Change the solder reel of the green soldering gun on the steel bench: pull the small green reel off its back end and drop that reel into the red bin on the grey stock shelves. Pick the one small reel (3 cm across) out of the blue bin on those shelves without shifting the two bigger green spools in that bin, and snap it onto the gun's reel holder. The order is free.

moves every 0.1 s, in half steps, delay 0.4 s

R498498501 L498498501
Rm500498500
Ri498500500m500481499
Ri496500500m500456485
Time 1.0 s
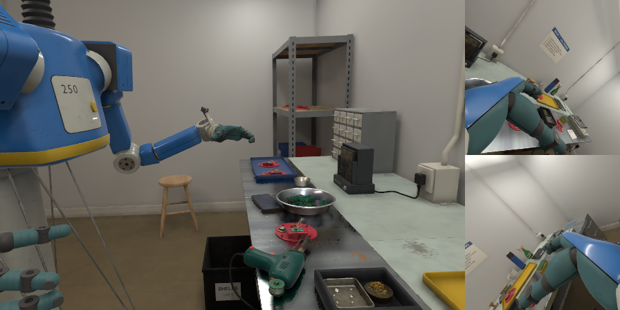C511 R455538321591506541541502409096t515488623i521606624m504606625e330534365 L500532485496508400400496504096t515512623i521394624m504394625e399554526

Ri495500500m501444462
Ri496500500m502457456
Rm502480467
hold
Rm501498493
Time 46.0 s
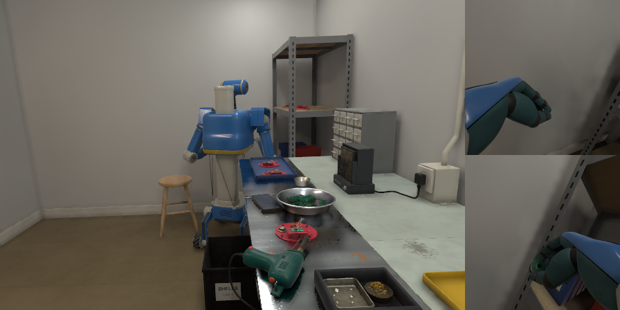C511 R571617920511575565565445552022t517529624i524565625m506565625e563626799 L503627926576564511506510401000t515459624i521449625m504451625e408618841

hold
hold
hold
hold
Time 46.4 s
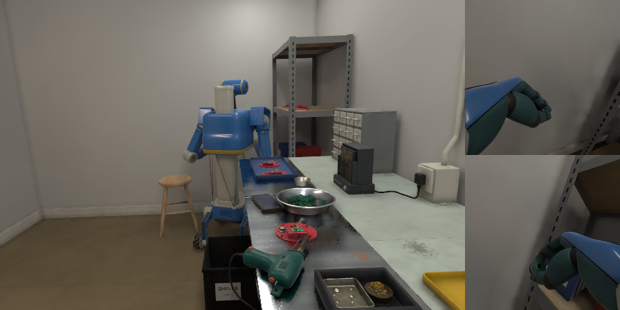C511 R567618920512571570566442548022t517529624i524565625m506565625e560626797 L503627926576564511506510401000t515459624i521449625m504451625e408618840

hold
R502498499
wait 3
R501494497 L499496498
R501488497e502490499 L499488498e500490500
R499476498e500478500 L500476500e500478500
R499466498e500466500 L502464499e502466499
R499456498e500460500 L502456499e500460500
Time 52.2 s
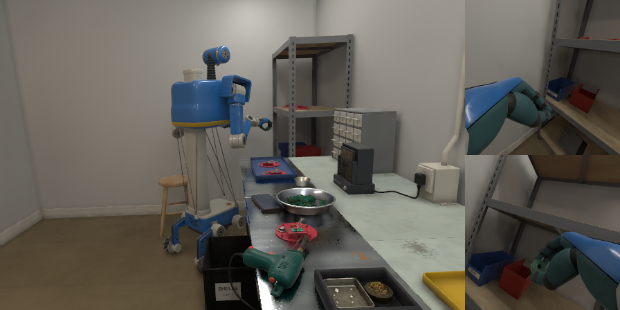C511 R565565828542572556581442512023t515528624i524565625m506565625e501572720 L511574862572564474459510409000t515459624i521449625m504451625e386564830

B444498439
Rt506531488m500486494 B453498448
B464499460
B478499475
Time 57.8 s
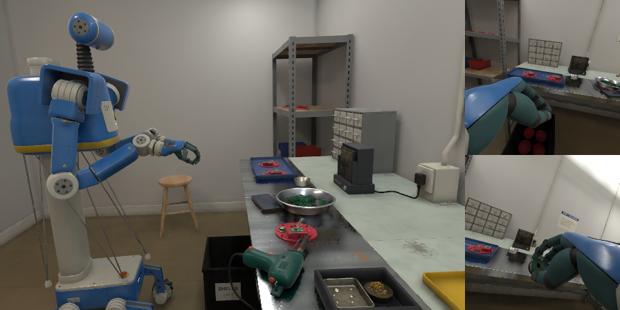C511 R459564554568571520572442462019t515529623i531562624m506564625e346572506 L436573615544564437413510451000t515459624i521449625m504451625e318564661

Rt499534485i497478491m502488493 B513450484
Rt498530488i495478492m502490495 B514444482
Rt496529489i498478492 B515440480
Rt495529489i496477492m501490495 B516436479
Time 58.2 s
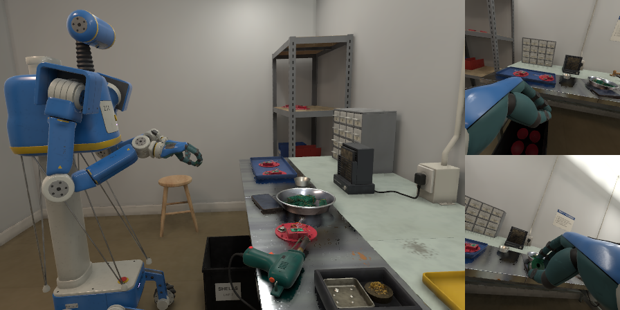C511 R464564535568571517571442460020t523529624i526566625m505561624e348572490 L443573596541564435412510454000t515459624i521449625m504451625e326564647

B517433478
B517432478
Rt497530488i497479492 B516431477
B516432477
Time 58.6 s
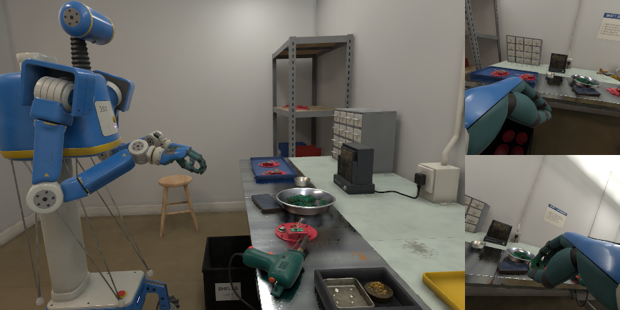C511 R470564503569571514568442456021t522529624i525567625m506563625e352572465 L453573565537564433409510459000t515459624i521449625m504451625e339564623

B516433478
B516436479
B515440480
B514445482
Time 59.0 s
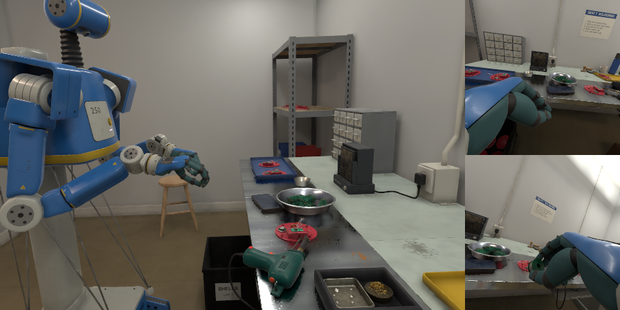C511 R476564465570571509565442451022t518528624i524566625m506564625e355572436 L462573528533564431407510466000t515459624i521449625m504451625e352564594

B512450484
B511456486
B509464488
B507472491
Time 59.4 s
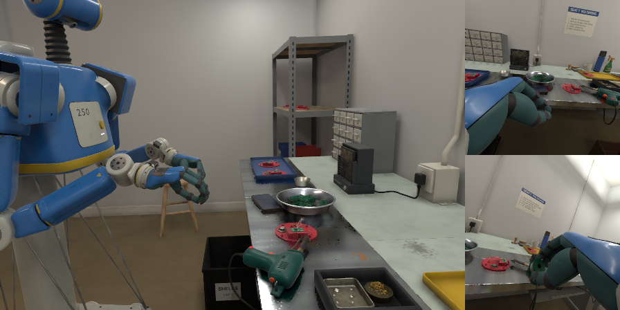C511 R478565431570571505562442447022t515529624i524566625m506565625e356572410 L468573495529564429405510471000t515459624i521449625m504451625e363564568

B505480494
B503489496
hold
hold
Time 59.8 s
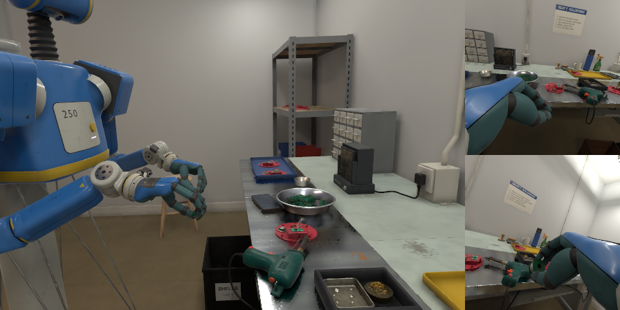C511 R478565410570571503560442445022t515529624i524566625m506565625e356572393 L471573474526565428404511475000t515459624i521449625m504451625e368564551

R509496500500502504500 L514496489500504500500 B500500500
R518498491500502509500 L532496465500510500500
R529502482500502513500 L556496436500516500500
R533504477500502518500 L571496421501520502500
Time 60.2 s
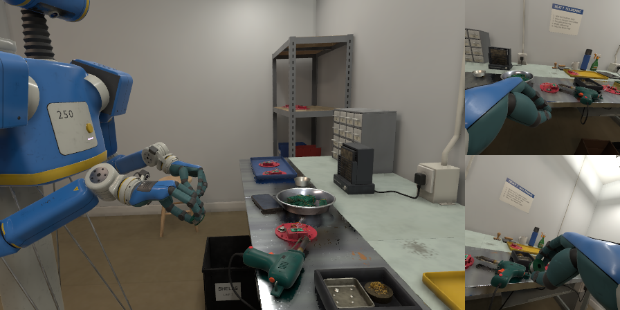C511 R478564407570571502560442445022t515529624i524566625m506565625e356572391 L471573471526564428404511475000t515459624i521449625m504451625e369564548

R540502476501504520500e573502476 L578494414501522502500
R544500477501504524500e585498470 L580492413499522503500
R548502475501504524500t504532487i496478492m500485493e591492467 L580492413498522501500
R550502474501504524500t505536484i496476491m500483492e588490480 L579492415500522500500
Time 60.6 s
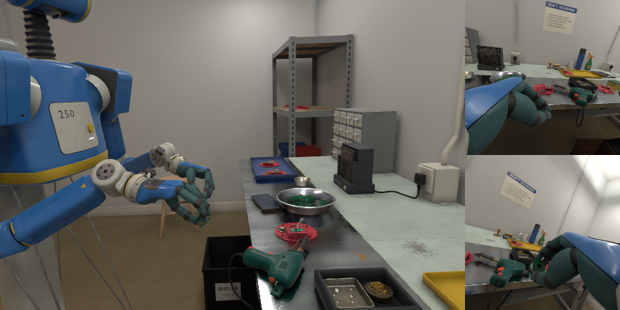C511 R483565404564577501564447444022t515529624i524566625m506565625e363573389 L480573460518564426402510485000t515459624i521449625m504451625e386568545

R549502472501504524500t504530488i496479492m500486493e583488489 L579492415500524500500
R547500473501504524500t504534485i496477491m500484492 L578494414501524502500
R548500475499504525500t504533486m500485493 L580494413498522501500
R550502474499504525500t503532487i496478492 L580494413498522501500
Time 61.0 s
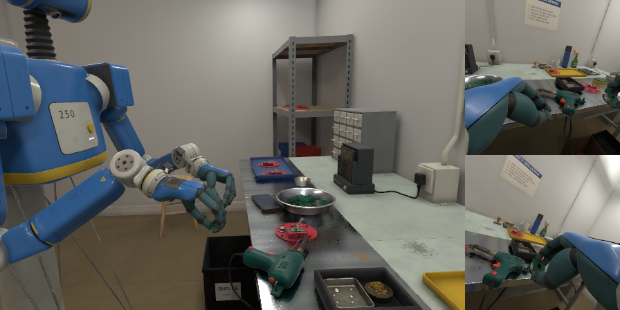C511 R492567399551586500570459442022t516529624i524566625m506565625e380572384 L496572443506564424400509500000t515459624i521449625m504451625e413567537

R550502474501504524500 L578494414500522500500
R548502475501504524500t503531488m500486494 L577492416500522500500
R548502475501504524500t504534486i496477491m500485493 L575494420500520500500
R547504473501506524500t504533486 L566500426500518500500
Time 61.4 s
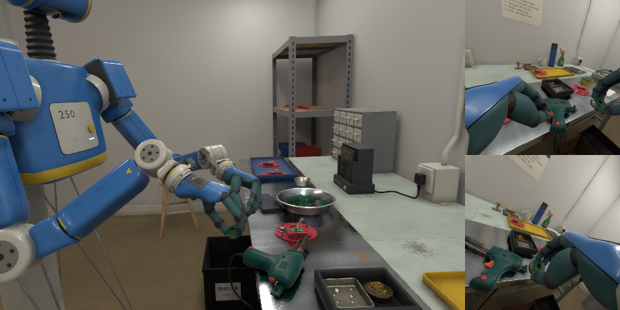C511 R502568394535594498574471440022t516529624i524566625m507565625e396569383 L512571425492564424402508516000t515459624i521449625m504451625e436558527

R543510475501504524500t503532487i496478492m500486494 L547520446500512500500
R541514478500504522500t504536484i495476490m499484492 L528540466500508500500
R535520481500504518500t505540481i495474489m499482491 L512548488
R531522485500502513500t505542479i495473488m499481490 L501540497
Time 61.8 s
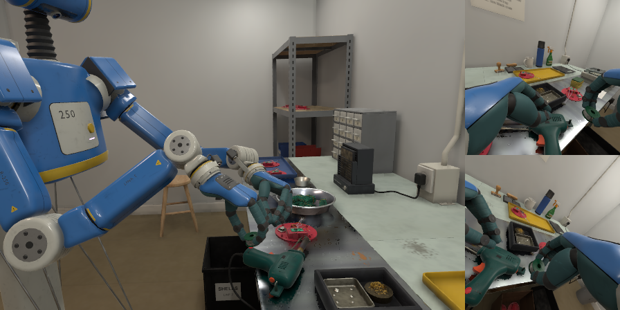C511 R511570388518598498576485437022t516528624i525566625m507565625e411563384 L526571409481564426405507530000t515459624i521449625m504451625e453545511

R520526490500502509500t505539481i496474489m499482491 L497532504
R509526496t505540481i494474489 L496524502
R502526499t505534485i493477490m499485493e500496491 L496518502
R500522500500500500500t506530488i493480492m499487494e499496485 L496516502
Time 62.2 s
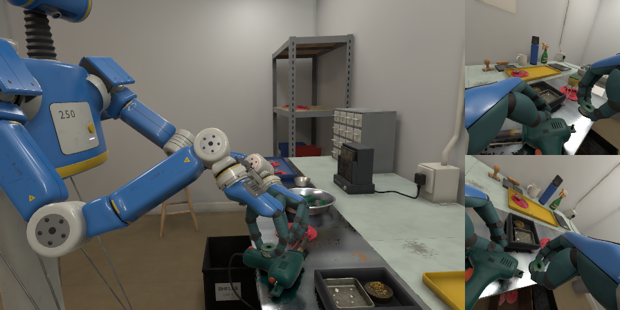C511 R518574384504600498576495435022t516529624i526565625m507565625e420557384 L530580404478564427406507534000t515459624i521449625m504451625e455542501

R499516498i498481493e500496487 L496512502
R498512501 L498508501
R496506502
Rt504532486i496479492m500486493
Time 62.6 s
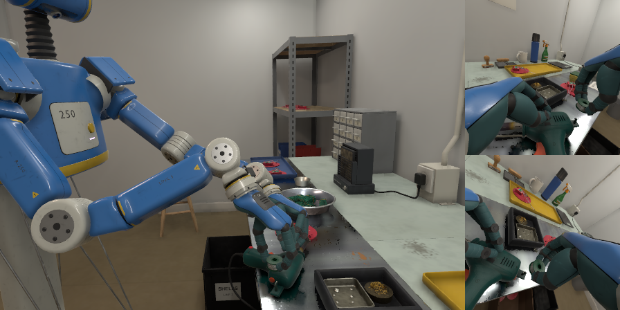C511 R520580383502600498576497435022t515528624i523565625m506565625e421556383 L530584404478564427406507534000t515459624i521449625m504451625e454542499

R500498500t505536484i496477491m500483492
Rt505540481i496474490m500481491
Rt505542479i497474489m499481490 L496502502
hold
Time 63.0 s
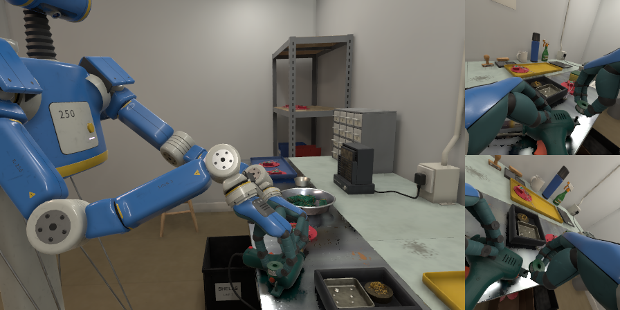C511 R520582383502600498576497435022t516528624i524566625m506565625e420557382 L530585404478564426406507534000t515459624i521449625m504452624e454542498

Ri495473488
Ri493472487
R499496503i493473488m500480490
Ri498474490
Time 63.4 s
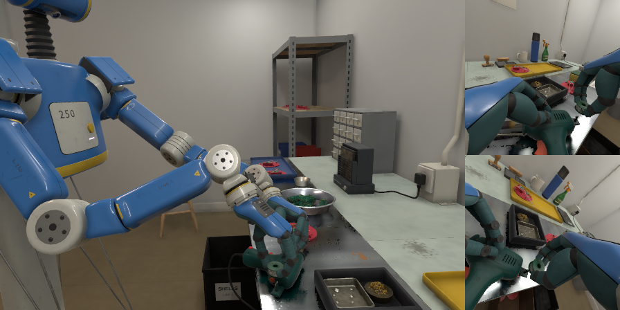C511 R520582383502600498576497435021t516529624i527565625m506564625e420557382 L530585404478564426406507534000t515459624i521449625m504452624e454543498

hold
R499498503i492473488m499482491
Ri496473489
Ri498474489
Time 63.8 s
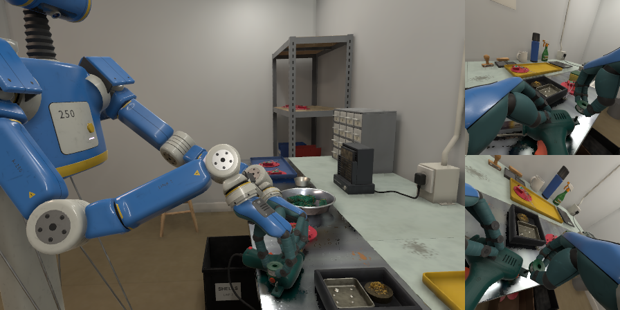C511 R520582383502600498576497435021t516528624i528564625m507564625e420557382 L530585404478564426406507534000t515459624i521449625m504452624e454543498

Ri501476490
R500500500
R501504502499500503500
R501510502t502542478i500475490m499483491 L499504503
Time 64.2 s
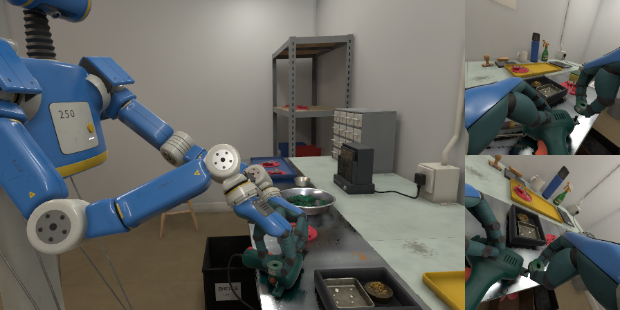C511 R520582383502600498576497435022t518528624i518566625m507563625e420557383 L530585404478564426406507534000t515459624i521449625m504452624e454543498

R504516503497500504500
R504520503 L497506504
R504522503 L497506504
R500522500498500501500 L497508504
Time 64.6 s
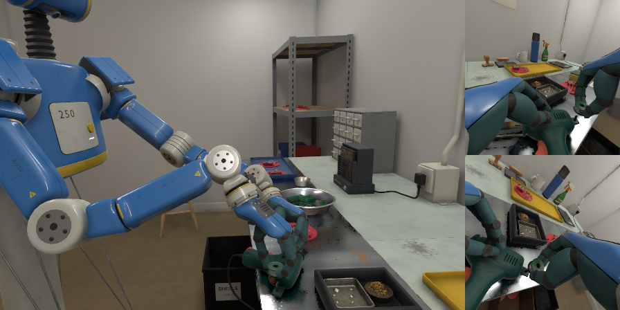C511 R520583384501600498576498435022t518528624i520567625m508564625e421556383 L530585404478564426406507534000t515459624i521449625m505452624e454542498

R500522500
R500520500t503536484i499478492m497485494 L499510503
R498524501t503534485i499479492m498487494
R498524501t504538482i499477491m498484493 L501512502
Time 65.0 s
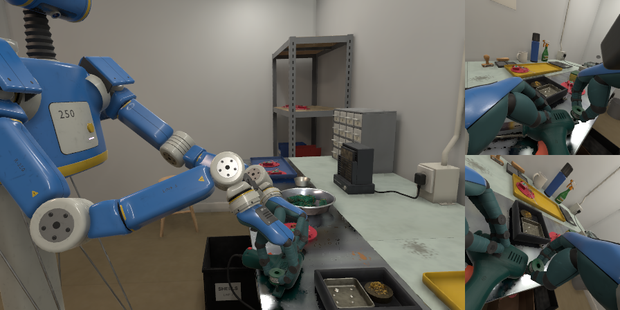C511 R520588384500600497576498435022t516528624i521567625m509565625e421557384 L530585404479564426406507534000t515459624i521449625m505452624e454542498

Rt506541479i498475490m498482491
Rt507542479i499477492m498480491 Lt501496499
hold
hold
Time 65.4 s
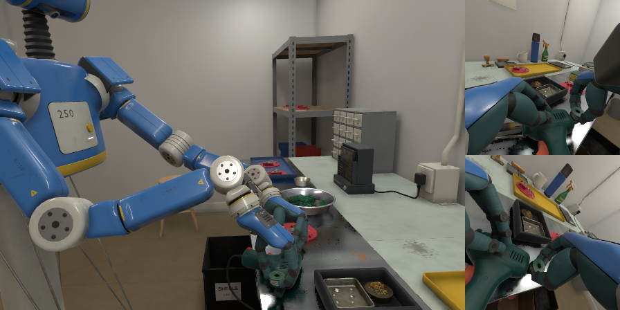C511 R521588384502600496576496435022t514528624i522566625m508565624e421557384 L530585404479564426406508534000t515459624i521449625m505452624e454542497

R497512499
R497502499
R497492499
R497482499
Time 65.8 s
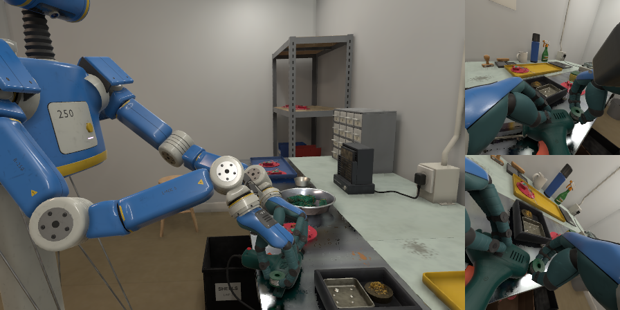C511 R521588384502600496576496435022t513529623i525566625m509565625e421557384 L530585404479564426406508534000t515459624i521449625m505452624e454542497

R499472498t508539481i495479492m496481491
R500470500t507533486i496483494m496484493
R500480500t507530488i496484494m497486493
hold
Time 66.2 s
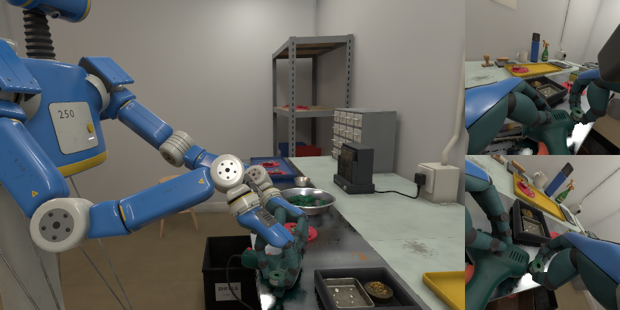C511 R520587384500600496576498435021t512529623i526565625m509565625e421557384 L531585404478564426406507534000t515460624i521449625m505454623e454542497

Rm499486494
Lt500497499
hold
hold
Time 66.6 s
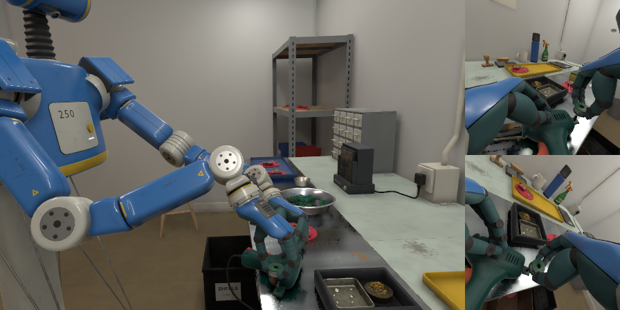C511 R520583384500600496576498435022t513528624i524566625m507564624e422556384 L531585404478564426406507534000t515459624i521449625m505453623e454542497

Rt504530488m499487494
hold
R502500499
hold
hold
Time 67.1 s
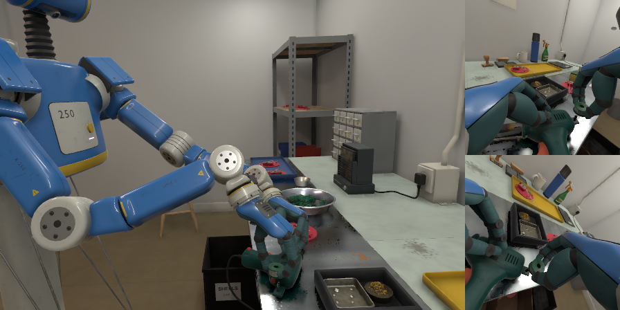C511 R520583384500600496576498435022t514528624i524566625m507564624e422556384 L531585404478564426406507534000t515460624i521449625m505453623e454542497

Lt500496499
hold
R500500500
R500502500
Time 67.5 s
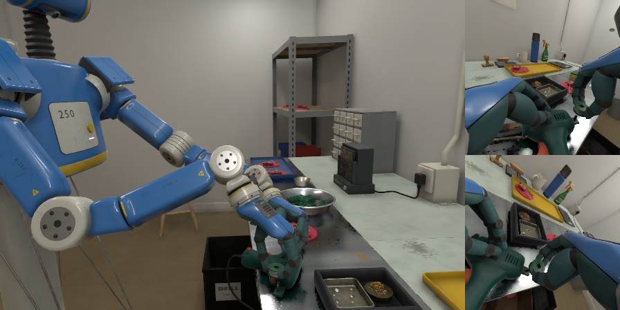C511 R520583384500600496576498435022t513528623i524566625m507565624e422556384 L531585404478564426406507534000t515460624i521449625m505453623e454542497

R503506501
R504510500502500499500
R504514500
R503518501
R501520502
R500520500
R500520500t504530489i498483495
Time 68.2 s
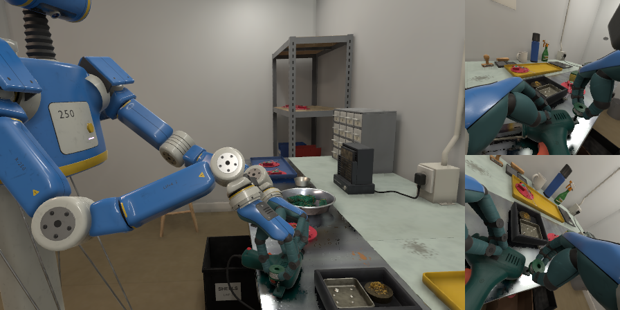C511 R521585384500600497576498435022t513528623i524566625m507565624e422556384 L531585404478564426406507534000t515460624i521449625m505453623e454542497

R500518500
R501514502
R500508500
hold
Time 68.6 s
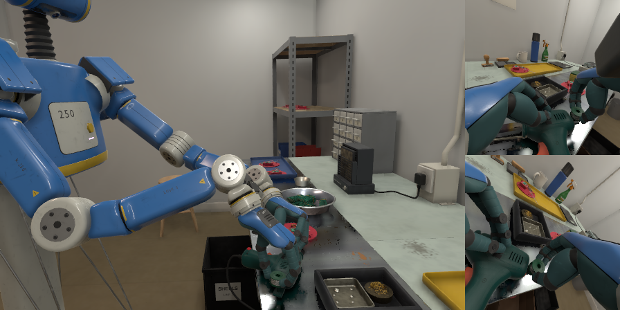C511 R521589384500600497576498435022t512528623i524566625m507565624e421557384 L531585404478564426406508534000t515460624i521449625m505453623e454542497

hold
hold
R502504499e503498492 L497512504
R500512500e503496488 L499514503
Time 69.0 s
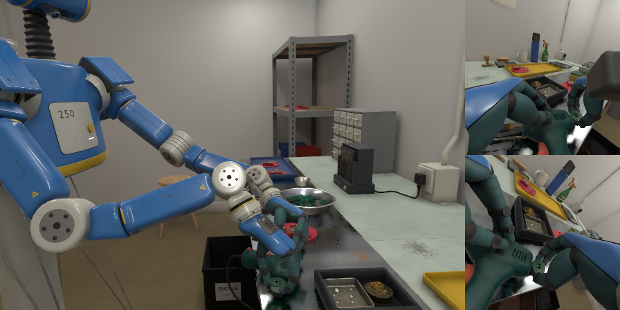C511 R521592384500600497576498435022t511528624i524565625m507565624e421557385 L531585404478564426406507534000t515460624i521449625m505454623e454542497

R500516500 L499516503
R501520502t508535485i497482494m499485494 L499518503
R501526502t509539482i497480492m498483492e498500496 L501520502
R500532500t510542479i496478491m498481491e498500492 L501522502
R500538500e497502495 L503524501
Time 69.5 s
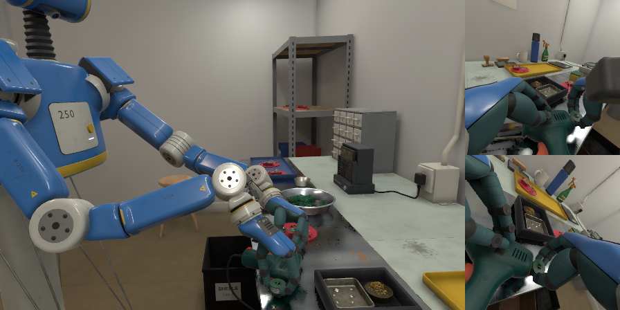C511 R521592384501600497576497435022t510528624i524565625m507565624e421557383 L531585404479564426406508534000t515460624i521449625m505454623e454542497

R499542498i497479492m499480491 L503526501
R497548499 L504528500
R496554497 L504530500
hold
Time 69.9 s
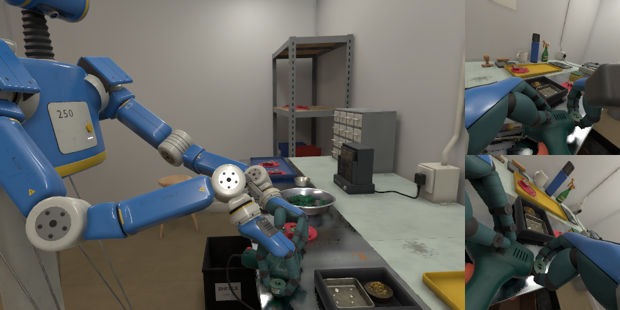C511 R521593384502600497576496435021t508529623i523565625m506565624e421556382 L531586404479564426406508534000t515460624i521449625m505454623e454541495

hold
Lm499496503
hold
Lt501497499
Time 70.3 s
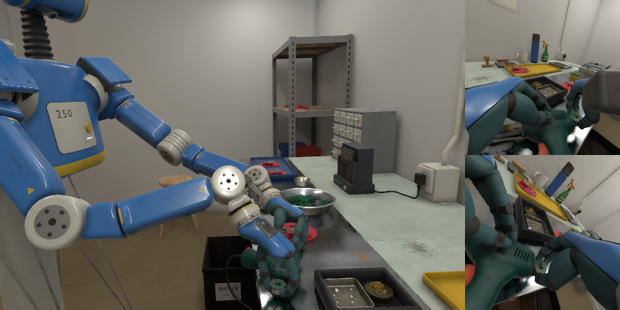C511 R522594384503600496576495435020t507530623i525564625m505564624e421556382 L531586404479563426406509534000t515460624i521449625m505455622e454541494

R496546497 L505528502
R496538497 L504524503
R496530497 L501522502
R497522499 L501518502
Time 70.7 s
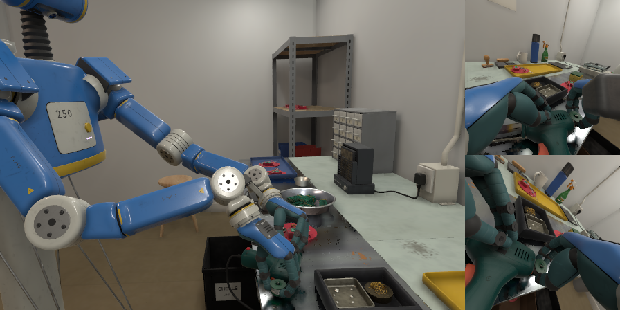C511 R522594384503600496576495435020t507530623i525564625m505564624e421556382 L531586404479563426406509534000t515460624i521449625m504455622e454541494

R497514499 L499514503
R496508497 L497512504
R496500497 L495508504
R497492499 L495506504m500496503
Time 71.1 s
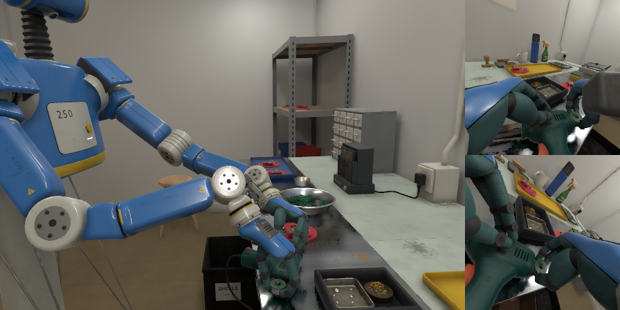C511 R521593384502600496576496435020t507530623i525564625m505564624e421556382 L531586404479564426406508534000t515460624i521449625m504455622e454542495

R497490499 L495504504
R499490498t511539482i496481493m501482492
Rt510533486i496484494m501486493
Rt509534485m500485493
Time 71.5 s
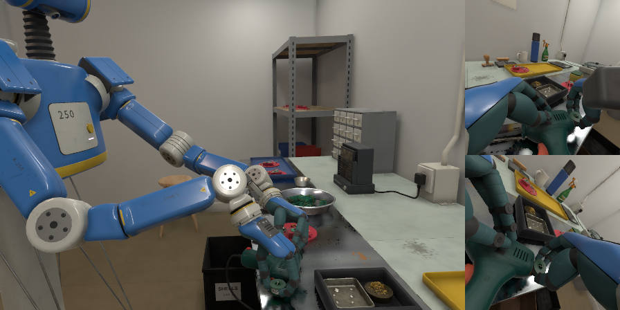C511 R521593384501600497576498435020t508529623i525564625m505564624e421556381 L531585404478564426406507534000t515460624i521449625m504454622e454543497

Rt510538482i496481493m499483492
Rt510542479i496479492m499481491
hold
hold
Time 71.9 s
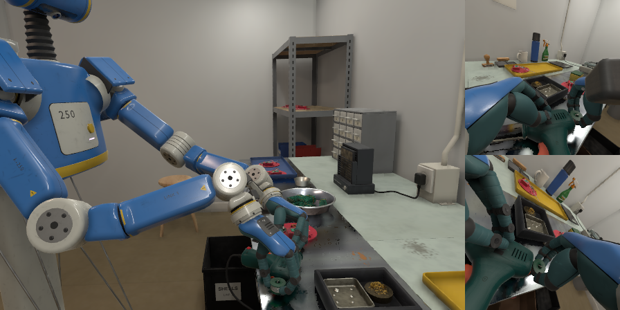C511 R521592384501600497576498435021t509529623i525565625m506564624e421556381 L531585404478564426406507534000t515460624i521449625m505454623e454543498

R498496501 Lt500496499
R498494501
R499492498
R499492498
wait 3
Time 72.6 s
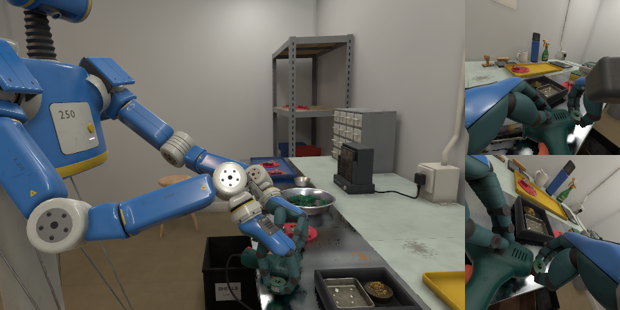C511 R521592384501600497576498435020t508529623i525565625m506564624e421556381 L531585404478564426406507534000t515460624i521449625m505454623e454543498

R500504500t505523493i498489497m500490496
R500508500t501500500i500499500m500499500
Rt500498500i500502500m500502500
R498502501t500497500i500504500m500504500 Lt500497499
Rt502490500i500511500m500511500
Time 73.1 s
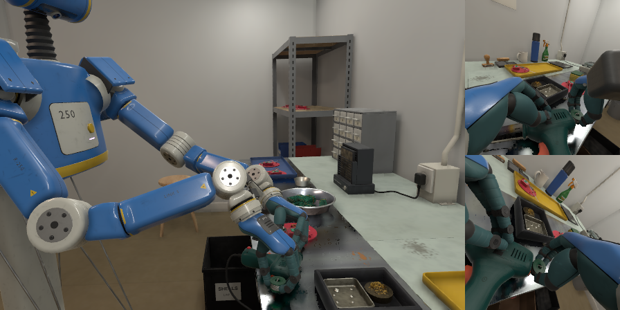C511 R521591384501600497576497435020t508529623i525565625m506564624e421556381 L531585404478564426406507534000t515460624i521449625m505454623e454543498

R499496503t505486500i500515500m500515500 L497502504
R499480503t506490501i499509500m500509501 L497492504
R498462501t504496501i499503500 L500478504
R496444500501500497500t502501500 L497458504
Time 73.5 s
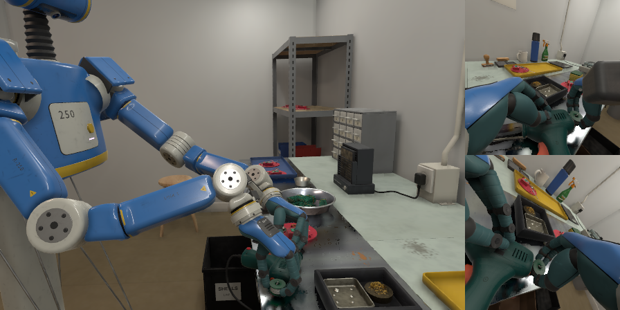C511 R521593383500600497576498435027t508526623i525568625m506567624e421556381 L530585404478564426406507534000t515460624i521449625m505453623e454543498

R489432501502502495500t501502500 L491442504
R473426504505506491500t501501500 L478434506e508494540
R456428506508510485500 L469430508e506498548
R439438507512514479500 L452430510e497506553
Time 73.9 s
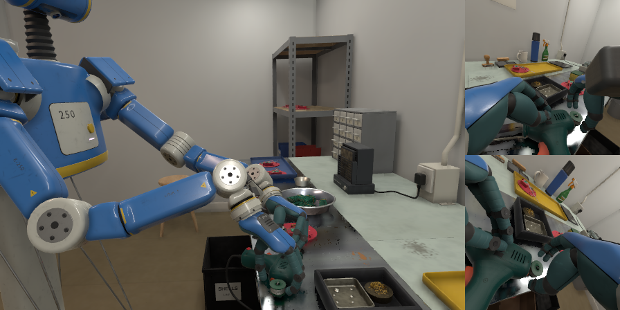C511 R521589384500600497576498435050t513514624i524579625m506579625e421556381 L530584404478564427406507534000t515459624i521449625m504451625e454543499

R431446509514516473500 L439434512e489514552
R427452509514518473500 L427438511
R428456508514518473500e438532501 L426444511
R442464508512514479500 L435456509
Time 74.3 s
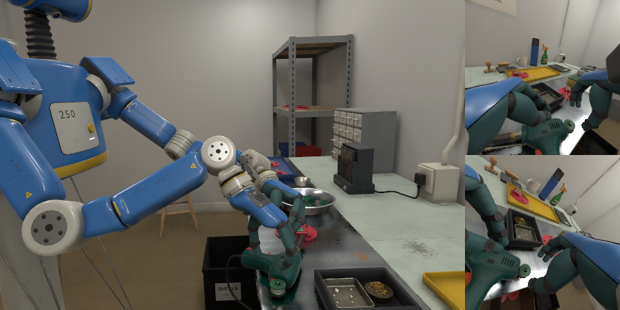C511 R516574384509600501573495431047t515516624i524578625m506578625e416559379 L527571405479564427406507534000t515459624i521449625m504451625e455543510

R458474505508510485500 L452468507498500501500
R477486502 L472480502
R492494502501502497500
hold
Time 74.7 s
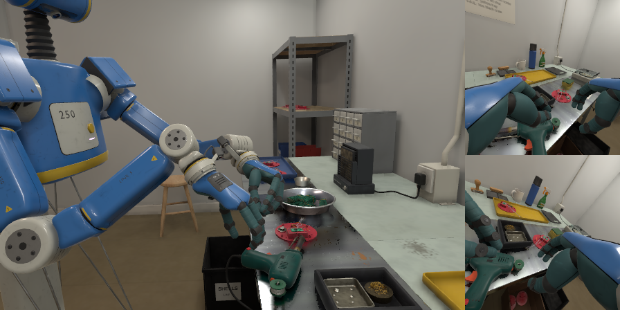C511 R504566386526596508563489423047t515516624i524578625m506578625e406564380 L515561407479564426406507533000t515459624i521449625m504451625e452546517

hold
hold
hold
hold
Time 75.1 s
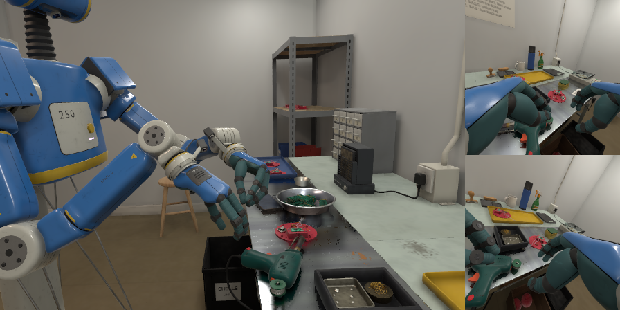C511 R499563387533594510559488420047t515516624i524578625m506578625e401567380 L508556408479564426406507533000t515459624i521449625m504451625e450548520

R496496502 L497496504
hold
R496496502
hold
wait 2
